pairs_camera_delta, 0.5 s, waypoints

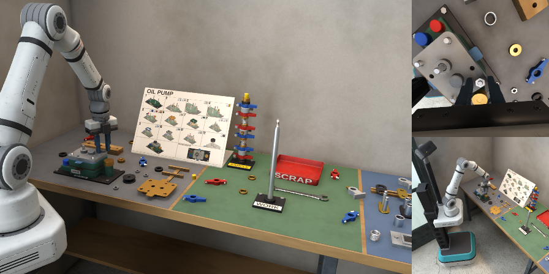R -397 45 1441, -3 93 36, 77 -21 61, 28. Base. Camera 1459, 3 -94 -35

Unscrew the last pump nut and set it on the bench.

position x=+0 y=+0 z=+0 grip=-28
